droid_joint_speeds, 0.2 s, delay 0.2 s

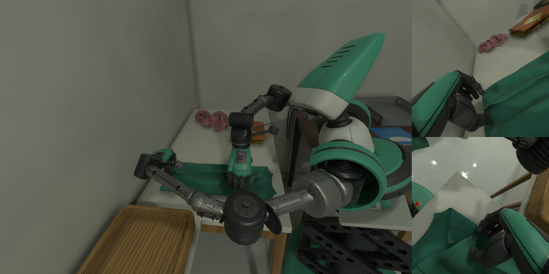R joints 134 -14 -87 74 115 -80 -20, 390 220 61, 12 -36 -93, -30 88 -37, 35, tips 15 22 124, 21 72 126, 4 72 125, -12 73 122, -28 74 110. L joints 112 56 -81 64 139 -67 -67, 691 267 52, 15 -36 -92, -37 84 -40, 35, tips 15 -22 124, 21 -72 125, 4 -72 125, -13 -73 121, -27 -74 109. Torso joints 67. Base. Camera 193 757 553, 48 -74 -48, -86 -50 -9

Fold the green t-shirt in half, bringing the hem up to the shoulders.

[0.01, 0.46, 0.07, 0.39, -0.05, 0.26, 0.42, 0.58, 0.000, 0.000, 0.000, 0.000, 0.005, 0.000, 0.000, 0.005, 0.000, 0.000, 0.005, 0.000, 0.000, 0.010, 0.000, 0.34, 0.28, -0.17, 0.44, -0.59, 0.14, 0.88, 0.58, -0.001, 0.009, 0.000, 0.000, 0.000, 0.000, 0.000, -0.005, 0.000, 0.000, -0.010, 0.000, 0.000, -0.010, 0.000, 0.000, 0.000, 0.000, 0.00]
